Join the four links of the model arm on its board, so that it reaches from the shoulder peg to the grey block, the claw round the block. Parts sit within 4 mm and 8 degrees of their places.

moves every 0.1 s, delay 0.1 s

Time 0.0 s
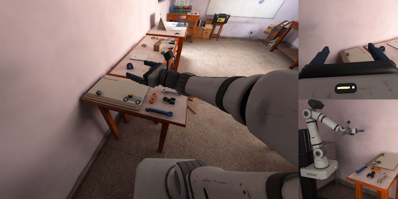C547 R486567357419507558558498582110e542519241

hold
B500500502
B500500508
B500500517
B500500530
B500500542
R499500500 B500500552
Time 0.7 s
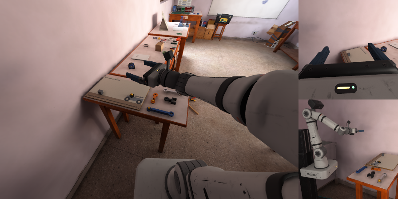C547 R486566357419507558558498582110e542519241

R499500499 B501500563
B501500573
R499500500 B501499584
B500499593
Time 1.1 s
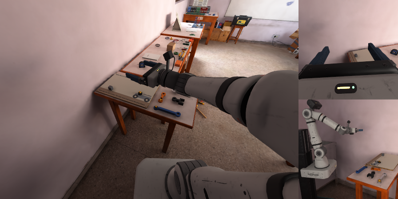C547 R486567357419507558558498582110e542519240

B501500601
R498501501 B501499607
B499498610
B501499617
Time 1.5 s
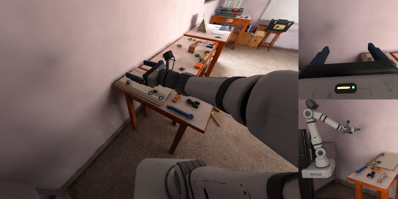C547 R485567357419507558558498582110e542519240

R498501501500499500500 B502500621
B500497622
B501498624
B503500624
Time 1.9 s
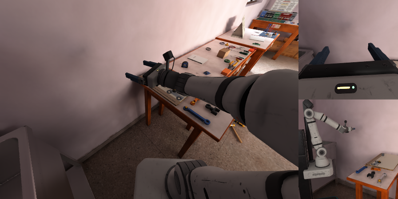C547 R485566357418506557557498582110e540519243

B499495618
B499496613
B503500605
B501496598
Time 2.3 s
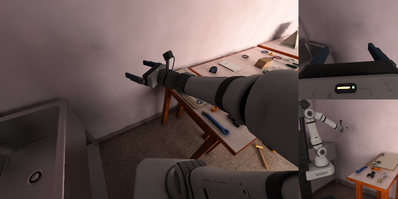C547 R485566356418507557557498582110e542519241

B500494593
B502497587
R495504506 B501494581
B501494573
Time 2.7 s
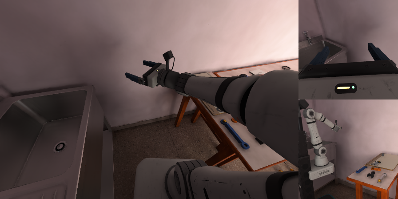C548 R486567356418508557557498582110e544519240

B503496566
B502493557
R504498498500501500500 B501493548
B503494539
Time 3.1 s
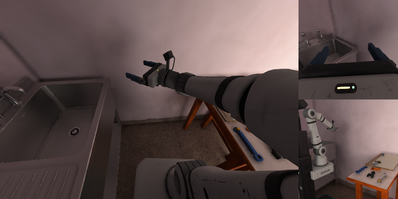C547 R485566357418507557557498582110e541519242

B502493529
B503493520
B510493514
R500501502 B521493511
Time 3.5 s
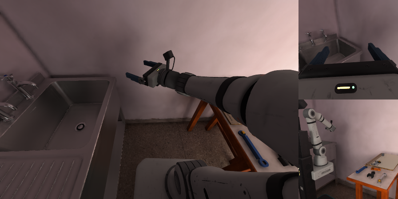C547 R486566357419507558558498582110e542519242

B531493511
B539494514
B546495516
B550496517
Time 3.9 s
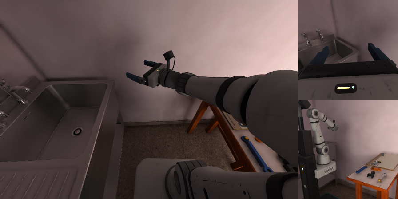C547 R486566357419507558558498582110e542519244

B551497517
B550497517
B545498517
B538498518
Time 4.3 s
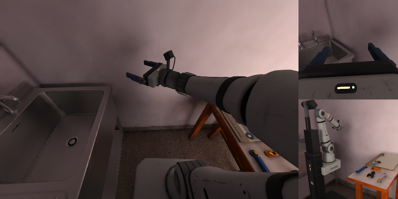C547 R486567357419507558558498582110e542519243

B529498518
B518499518
B507499516
B501499506
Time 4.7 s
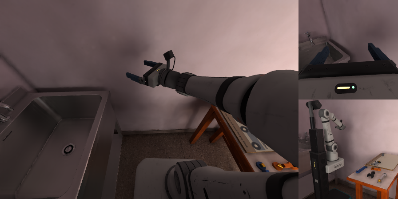C547 R486567357419507558558498582110e542519240

B500500493
B500500480
B499500463
B499500448
